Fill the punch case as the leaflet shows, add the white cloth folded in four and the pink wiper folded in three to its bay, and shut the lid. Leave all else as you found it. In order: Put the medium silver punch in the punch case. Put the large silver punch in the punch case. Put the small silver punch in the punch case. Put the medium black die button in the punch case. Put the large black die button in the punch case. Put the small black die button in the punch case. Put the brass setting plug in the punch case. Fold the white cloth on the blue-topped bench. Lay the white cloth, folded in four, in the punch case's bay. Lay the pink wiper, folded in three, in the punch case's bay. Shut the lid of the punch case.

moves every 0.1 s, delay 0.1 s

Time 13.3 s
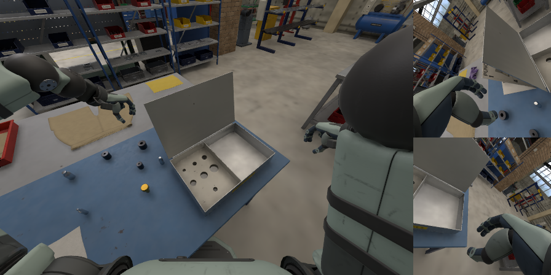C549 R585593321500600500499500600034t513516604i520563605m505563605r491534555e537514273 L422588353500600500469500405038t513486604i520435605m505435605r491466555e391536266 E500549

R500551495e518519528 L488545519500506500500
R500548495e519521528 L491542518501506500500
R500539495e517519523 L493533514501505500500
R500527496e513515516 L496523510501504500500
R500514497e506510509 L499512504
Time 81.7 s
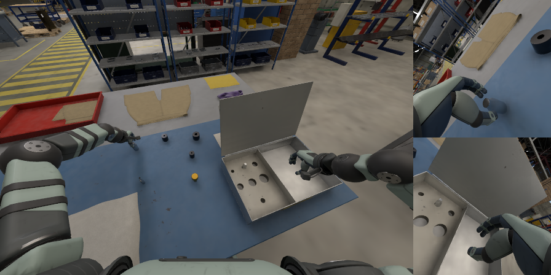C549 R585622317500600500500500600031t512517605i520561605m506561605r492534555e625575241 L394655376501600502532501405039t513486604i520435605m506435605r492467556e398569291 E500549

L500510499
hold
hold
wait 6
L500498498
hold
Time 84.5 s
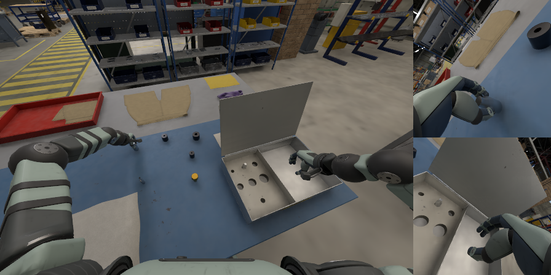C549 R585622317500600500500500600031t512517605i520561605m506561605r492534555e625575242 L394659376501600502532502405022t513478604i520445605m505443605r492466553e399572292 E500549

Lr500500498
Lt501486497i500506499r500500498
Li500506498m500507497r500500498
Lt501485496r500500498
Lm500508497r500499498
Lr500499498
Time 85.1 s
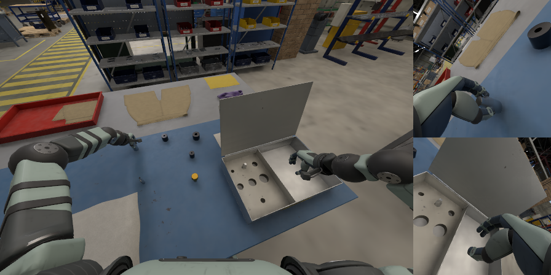C549 R585622317500600500500500600031t512517605i520561605m506561605r492534555e625575242 L394659376501600502532502405021t513478604i520446605m505444605r492466549e399572292 E500549

Li499506498
Lt500484495r500499499
hold
Lr500499499
hold
L500493499t501483495i499507498m500509497
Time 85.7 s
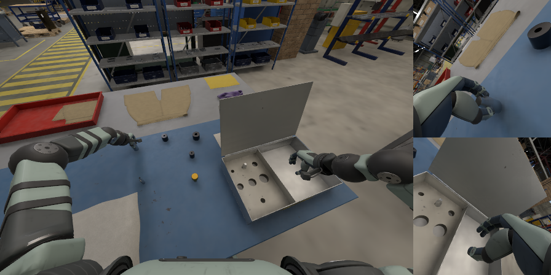C549 R585622317500600500500500600031t512517605i520561605m506561605r492534555e625575241 L394659376501600502532502405020t512478604i520446605m505443605r492464547e399572292 E500549

L500481499
L500469499t501482495m499510496e496485497
L500461499500500501500m499510496e496480494
L500458499e497480494
L501459499
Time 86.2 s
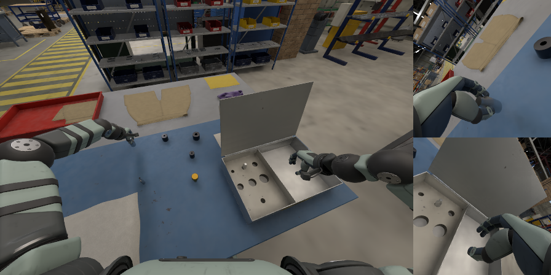C549 R585622317500600500500500600031t512517605i520561605m506561605r492534555e625575241 L394646375500600502532502405020t512477604i520446605m505443605r492464547e397566289 E500549

L500465499
L501473499
L500483499
L500492499
hold
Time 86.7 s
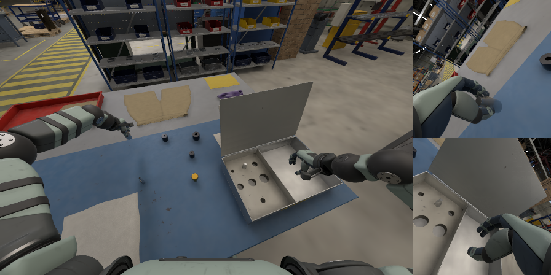C549 R585622317500600500500500600031t512517605i520561605m506561605r492534555e625575241 L393632375500600502531502405020t512477604i520446605m505443605r492464547e396557287 E500549

hold
B500498496
B500491483
B500481465
L505496498500500500500 B500472449
B500466439
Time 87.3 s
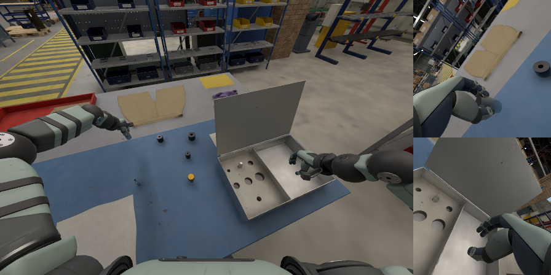C549 R586622317501600500500500600031t512517605i520561605m506561605r492534555e628575241 L395633375500600502531502405020t512477604i520446605m505443605r492464547e399557287 E500549

B499464435
B499466438
L497499497 B499470446
B500478459
B500488476
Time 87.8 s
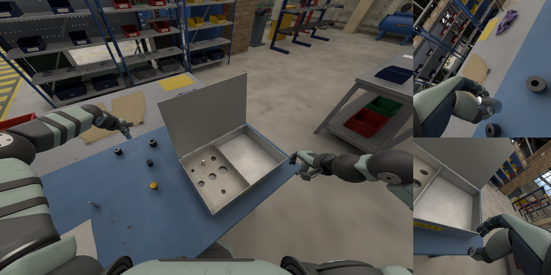C549 R584623317499600500500500600031t512517605i520561605m506561605r492534555e623575241 L393631375500600502531502405020t512477604i520446605m505443605r492464547e394557286 E500549

hold
hold
hold
hold
hold
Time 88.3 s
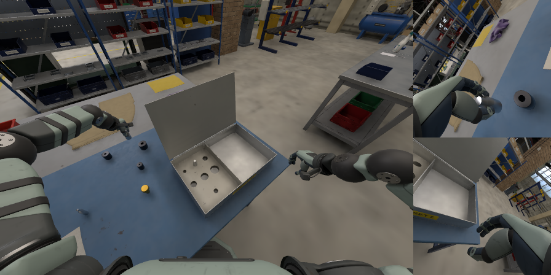C549 R585622317500600500500500600031t512517605i520561605m506561605r492534555e626574241 L394633375500600501532501405020t512477604i520446605m505443605r492464547e397557286 E500549

hold
hold
hold
hold
hold
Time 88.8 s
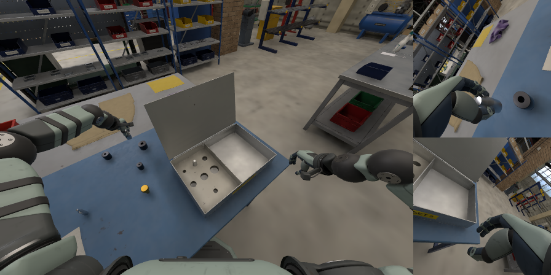C549 R585622317500600500500500600031t512517605i520561605m506561605r492534555e625575241 L394632375500600502531502405020t512477604i520446605m505443605r492464547e396557287 E500549

L509497488500502500500
L520496477500504500500
L530495467500504500500
L535495462500503500500
L539494461500503500500t502483495i498507498m500511496
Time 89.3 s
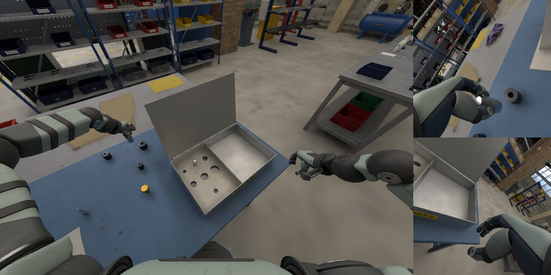C549 R585622317500600500500500600031t512517605i520561605m506561605r492534555e625575241 L401631367500600502527502404020t512477604i520446605m505443605r492464547e392554281 E500549

L540494462
L541494463500501499500
L541494463500501499500
L542495463499501500500e508491505
L543497464e516489512
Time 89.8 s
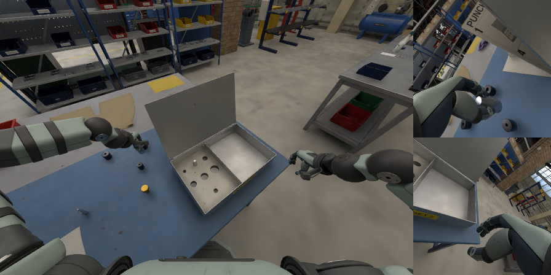C549 R585622317500600500500500600031t512517605i520561605m506561605r492534555e625575242 L422629347501600502524502403020t513477604i520446605m505443605r492464547e390549276 E500549

L546499468500500500500
L548500474
L551502484500499500500
L554504494500498499500
L554503506
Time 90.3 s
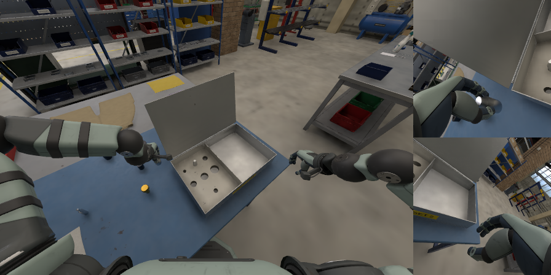C549 R585622318500600500500500600031t512517605i520561605m506561605r492534555e625575242 L447629332500600502524502403020t513477604i520446605m505443605r492464547e406541287 E500549

L551500515e551502523
L549499521500501500500
L547499524500502500500
L546498525500503499500
L546498525500503499500
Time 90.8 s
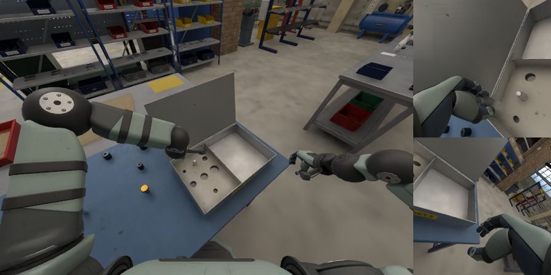C549 R584623317500600500500500600031t512517605i520561605m506561605r492534555e625575242 L474631340500600501524501403020t513477604i520446605m505443605r492464547e434541299 E500549

L544502523501504499500
L539508520501504500500
L527516514
L514523507
L505524502e508521506
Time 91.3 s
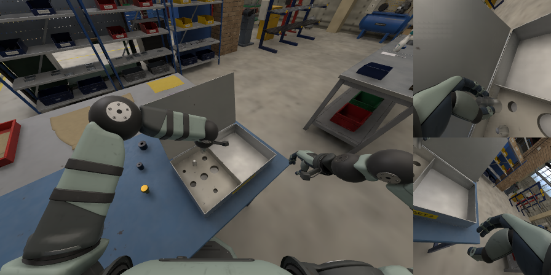C549 R584623317500600500500500600031t512517605i520561605m506561605r492534555e624575241 L495635352500600501519501402020t513477604i520446605m505443605r492464547e452548302 E500549

L500520500
L498511499
hold
Lt500482494
L499498498
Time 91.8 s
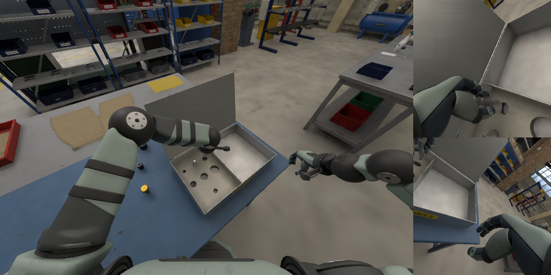C549 R584622317500600500500500600031t512517605i520561605m506561605r492534555e625575241 L497644353501600501519501402020t513477604i520446605m505443605r492464547e455555304 E500549

hold
hold
hold
hold
L498508500
L497516501
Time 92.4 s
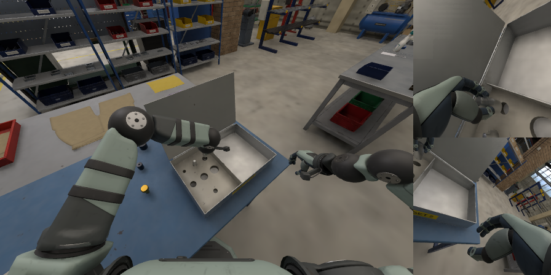C549 R584622317500600500500500600031t512517605i520561605m506561605r492534555e624575241 L497644353501600501519501402020t512477604i520446605m505443605r492464547e455555304 E500549

L497518501500501500500
L497514501
L499507499
L499501498
hold
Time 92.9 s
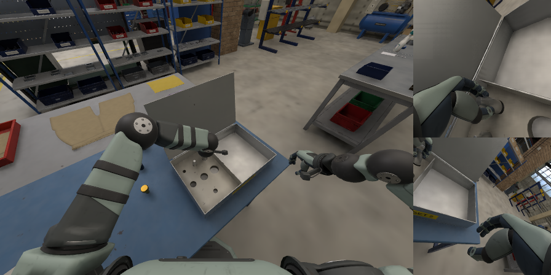C549 R584622317500600500500500600031t512517605i520561605m506561605r492534555e624575241 L497652354501600501518501402020t512477604i520446605m505443605r492464547e456560305 E500549

hold
hold
L498501500
L498503500500499500500
L499504499
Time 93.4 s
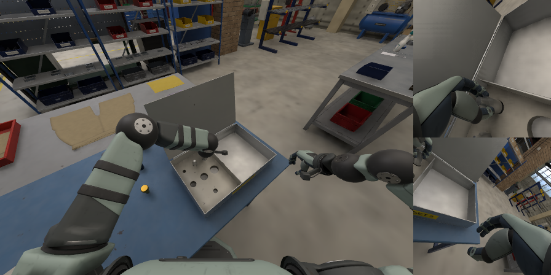C549 R584622317500600500500500600031t512517605i520561605m506561605r492534555e624575241 L496652354501600501518501402020t512477604i520446605m505443605r492464547e456561306 E500549

L499505499
L499505499
L499504499
L499504499
L498504499
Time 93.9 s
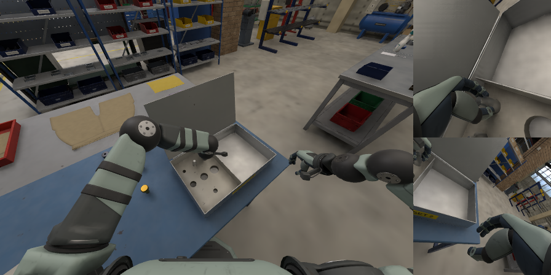C549 R584622317500600500500500600031t512517605i520561605m506561605r492534555e624575242 L496655354501600501519500402020t512477604i520446605m505443605r492464547e457563306 E500549

L498504499i499506499m500512495
L498505499
L499505499
L499503499501500500500
hold
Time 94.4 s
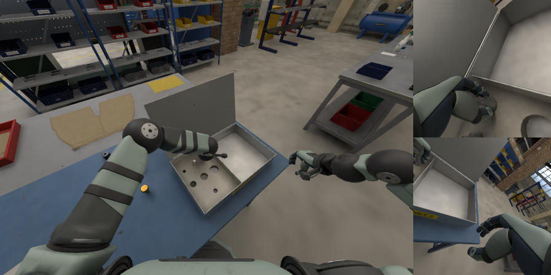C549 R584622317500600500500500600031t512517605i520561605m506561605r492534555e624575242 L497658354501600501519501402020t512478604i520446605m506444605r492464547e457565306 E500549

hold
Lt502483495m499510496
L498501500t501491498i500503499m500505498
Lt499500500i500499500m501500500
Lt499500500m500499500
Lt499500500m500499500
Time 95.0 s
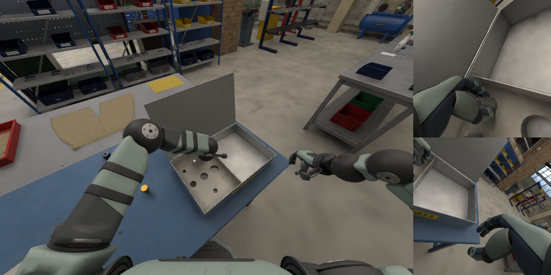C549 R584622318500600500500500600031t512517605i520561605m506561605r492534555e624574242 L496658355501600502519501402022t512479605i520446605m506444605r492464547e457566306 E500549

L499500499t500500499i500499500m500499500
Lt500500499i500498500m500498500
Lt500504499i500494500m500495500r500500501
Lt500506500i500492500m500493500r500501504
Lt501505500m500495500r500502505
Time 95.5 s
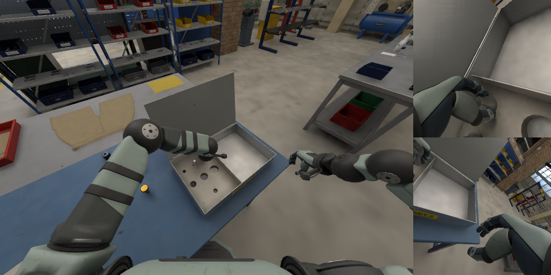C549 R584622317500600500500500600031t512517605i520561605m506561605r492534555e624574242 L496659354501600501519501402027t512482604i520443605m506441605r492464547e457566306 E500549

Lt501502500r500502506
Lr500501505
hold
Lr500500502
hold
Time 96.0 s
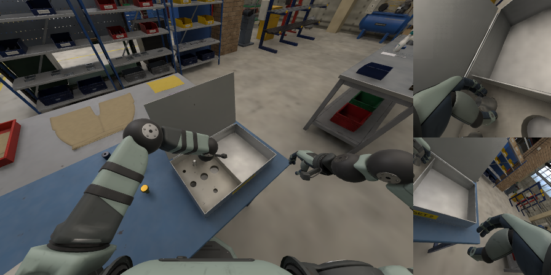C549 R584622317500600500500500600031t512517605i520561605m506561605r492534555e624575242 L496659354501600501519501402037t513486604i520436605m506436605r492466555e458566306 E500549

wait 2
Le507496498
L500499499e513490495
Le518489494
L500496499m500501500e517487493
L499485500t500496500i500502500m499502500e508483494
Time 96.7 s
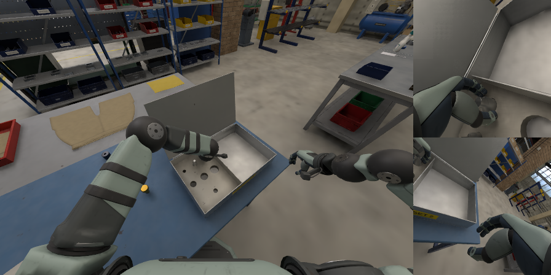C549 R584622317500600500500500600031t512517605i520561605m506561605r492534555e624574242 L497659354501600501519501402037t513486604i520436605m506436605r492466555e462562305 E500549

L498471500t500500501i500501500m500501500e499477494
L496460499t500500501e493470493
L493455495i500499500
L480464486500496500500
L467479474500491500500
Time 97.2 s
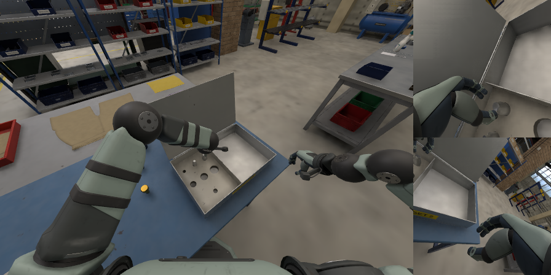C549 R584623317500600500500500600031t512517605i520561605m506561605r492534555e624574242 L495644354500600501519501402036t513485605i520437605m506437605r492466555e461548301 E500549

L457491469500490500500e478479493
L452497468500491500500e477482493
L450501469500492500500e475485494
L449501471500493500500e472490495
L448500474500493500500e468492495
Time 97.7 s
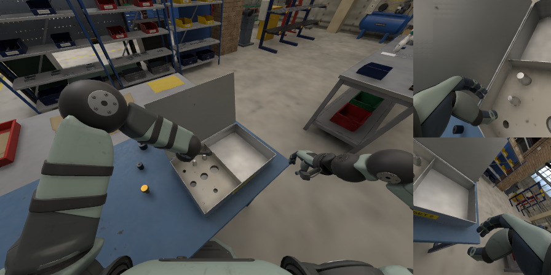C549 R584622317500600500500500600031t512517605i520561605m506561605r492534555e624574242 L473638339501600502534501406036t513485605i520436605m506437605r492466555e449536297 E500549

L447500476500493500500
L445500478499493501500
L444500480499493501500
L444500481500493500500
L443500482500492500500
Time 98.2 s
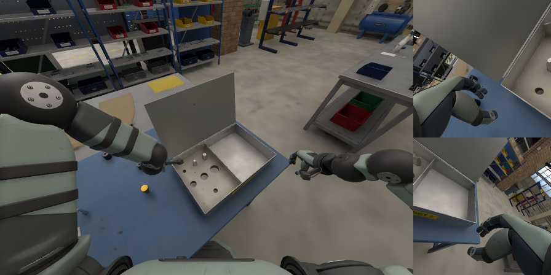C549 R584622318500600500500500600031t512517605i520561605m506561605r492534555e625575242 L445638327500600501546501411036t513485605i520436605m506437605r492466555e430532292 E500549

L443500482500492501500e451502479
L443500481500492501500e449505473
L444500479500492501500e448506466
L445499478500492500500
L446499475500492500500
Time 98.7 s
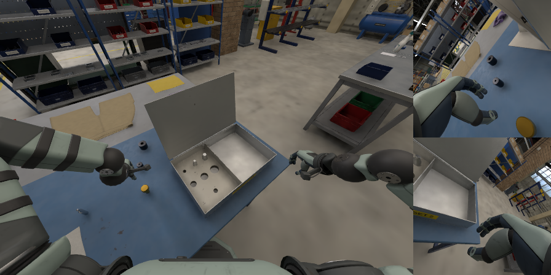C549 R585622318500600500500500600031t512517605i520561605m506561605r492534555e625575242 L416638317500600502559502419036t513485605i520436605m506437605r492466555e403533278 E500549

L447500472500493501500
L451500471499495501500
L456501472499496500500e488494457
L457501470500496500500e516469482
L454498468500496501500e527463497
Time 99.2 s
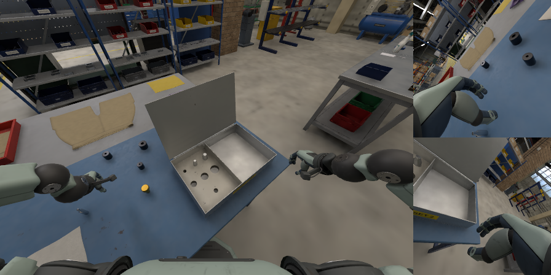C549 R585622318500600500500500600031t512517605i520561605m506561605r492534555e626575242 L390639305501600502567501426036t513485605i520436605m506437605r492466555e384537250 E500549

L454500467e519477501
L456505468500498501500e508493504
L464510474e499504508
L476513483e495510512
L487511491e495510510
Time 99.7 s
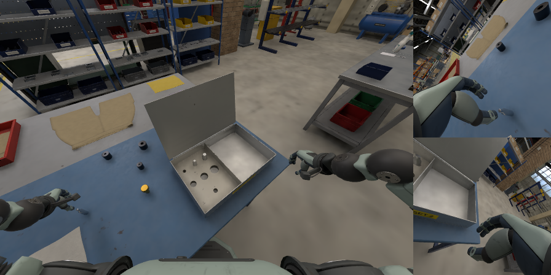C549 R585622318500600500500500600031t512517605i520561605m506561605r492534555e625575242 L367641289499600502571502430036t513485605i520436605m506437605r492466555e391527251 E500549

Le497506505
hold
L501499499
hold
hold
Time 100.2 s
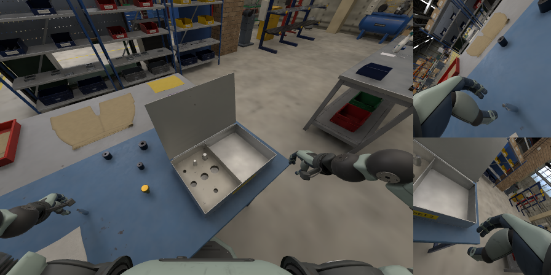C549 R585623318500600500500500600031t512517605i520561605m506561605r492534555e625575242 L364644287500600502571502430036t513485605i520436605m506437605r492466555e390530253 E500549

hold
hold
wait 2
L501501499t500498500
L506510501t500495500i500504500m500503500e499509514
L510521503t500496499i500502500m500501500e498517526
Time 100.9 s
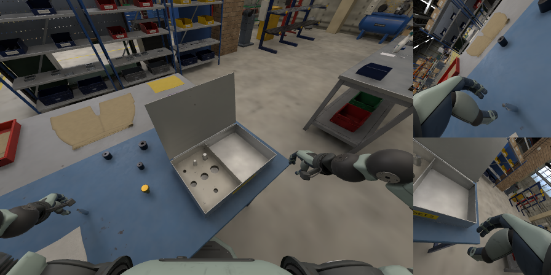C549 R585623318500600500500500600031t512517605i520561605m506561605r492534555e625575242 L364645288500600502571502430036t513485605i520436605m506437605r492466555e390530253 E500549

L509527502t501490498i500505499m499504499r500500499e494523526
L505527501t500499500i500502500m500502500r500500501e489525514
L502524499501500499500t500496500i500502500m500502500r500499500e487523504
L500520498t500491498i500505499m500504499r500499498
L500511498t499500500i500501500m500501500r501500500
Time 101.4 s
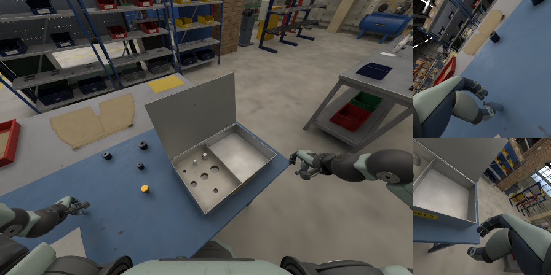C549 R585622318500600500500500600031t512517605i520561605m506561605r492534555e625575242 L368657289500600502571501430025t513479604i520441605m505440605r492466555e385541262 E500549

Lt500505501i500499501m500500501r500501501
Li500497501m500498501
hold
hold
hold
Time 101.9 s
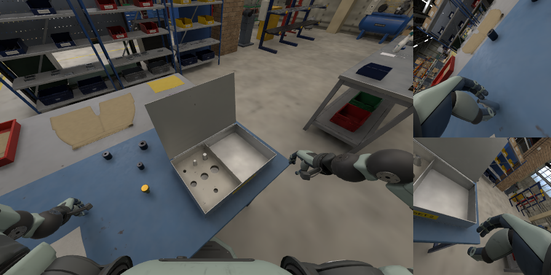C549 R585622318500600500500500600031t512517605i520561605m506561605r492534555e625575242 L368660289501600503571501430027t513480605i520441606m505441605r492467556e384544262 E500549

hold
Lt500494500i500504500m500504500
Lt500493500i500506500m500505500
Lt500493500m500505500
Lt500494500i500506500m500505500
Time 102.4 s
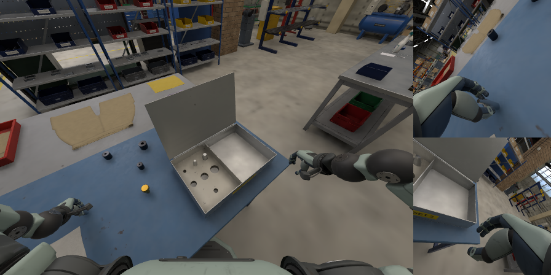C549 R585622318500600500500500600031t512517605i520561605m506561605r492534555e625575242 L368660289501600503571501430018t513476605i520445606m505444605r492467556e384544262 E500549

Lt500494500i500506500m500505500
Lt500494500i500506500m500505500
Lt499499500i500506500m500500499
Lt499500499i500506499m500500499
Lt500492498i499502499m500504499r500500499
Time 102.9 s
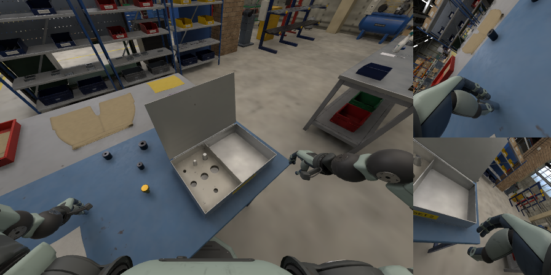C549 R585622318500600500500500600031t512517605i520561605m506561605r492534555e625575242 L368660289501600503571501430010t513472606i520452606m505447606r492467556e384544262 E500549

Lt501487496i499502498m500506498r500500498
Lt502487496i499501499m500506498r500500497
Li499503499
Lt501490497m499507498r500500498
Lr500500498
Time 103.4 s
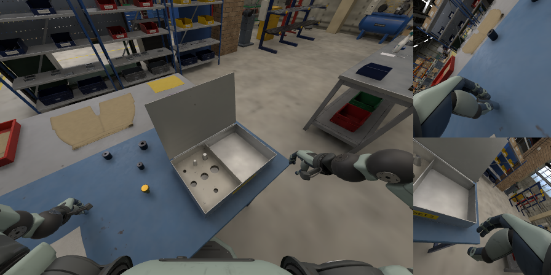C549 R585622318500600500500500600031t512517605i520561605m506561605r492534555e625575242 L368660289501600503571501430008t514470605i520452606m506447606r492467553e384544262 E500549

hold
Lr500500498
hold
Lt499490497r500500498
hold
L500501499
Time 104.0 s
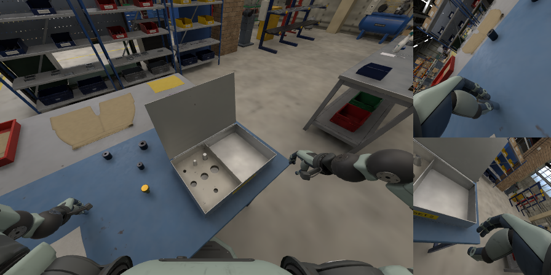C549 R585622318500600500500500600031t512517605i520561605m506561605r492534555e625575242 L368660289501600503571501430007t514470605i520452606m505448606r492467550e384544262 E500549

Lr500499499
hold
L500500499t499489497i500504499m500507497r500499499
Lt499488496i499505498r500499499
L500498499t499487496m500508496
L500486499t499491497i499503499m500507497r500499499
